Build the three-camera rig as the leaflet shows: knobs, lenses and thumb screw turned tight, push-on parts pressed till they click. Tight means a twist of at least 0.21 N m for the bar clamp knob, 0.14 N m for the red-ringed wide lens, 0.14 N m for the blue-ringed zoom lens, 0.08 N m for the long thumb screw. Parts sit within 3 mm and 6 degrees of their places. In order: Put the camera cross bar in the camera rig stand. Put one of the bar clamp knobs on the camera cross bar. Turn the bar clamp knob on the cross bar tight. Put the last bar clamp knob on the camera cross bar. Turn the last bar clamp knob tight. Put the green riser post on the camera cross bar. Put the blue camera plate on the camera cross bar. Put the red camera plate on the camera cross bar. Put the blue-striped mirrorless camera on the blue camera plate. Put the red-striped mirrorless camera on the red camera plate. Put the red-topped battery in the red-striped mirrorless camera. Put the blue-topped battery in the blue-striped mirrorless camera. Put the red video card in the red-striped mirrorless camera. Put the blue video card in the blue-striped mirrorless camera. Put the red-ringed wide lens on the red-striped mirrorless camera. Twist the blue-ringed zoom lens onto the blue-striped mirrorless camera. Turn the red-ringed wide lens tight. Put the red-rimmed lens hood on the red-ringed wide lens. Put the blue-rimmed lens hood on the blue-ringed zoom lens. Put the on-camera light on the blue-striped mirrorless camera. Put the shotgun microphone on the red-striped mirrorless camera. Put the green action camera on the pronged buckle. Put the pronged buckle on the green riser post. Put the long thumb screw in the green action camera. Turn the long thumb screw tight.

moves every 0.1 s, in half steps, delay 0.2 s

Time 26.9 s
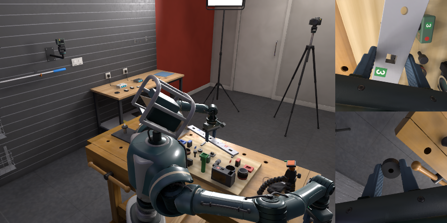C524 R636709419501600499476501597029e572644381 L567711599500600500417500444050e493649602

L494496501500500498500 B469519507
L496494499 B462524509
B456528511
B451531512
B447534513
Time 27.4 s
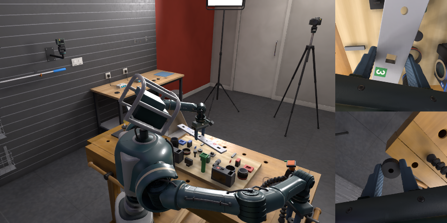C524 R618709431501600499473501596029e555644391 L543711609500600501419500441050e469649609

B445536514
B442537515
B440538515
B440538515
B441537514
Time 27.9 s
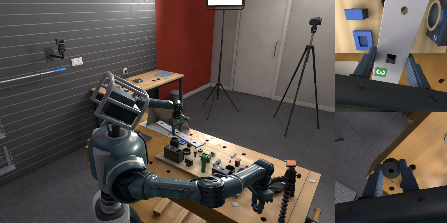C524 R590708447501600499469501595029e533644403 L508711622500600500422500438050e438649617

B444535514
B447534513
B451532512
B458527511
B464523509
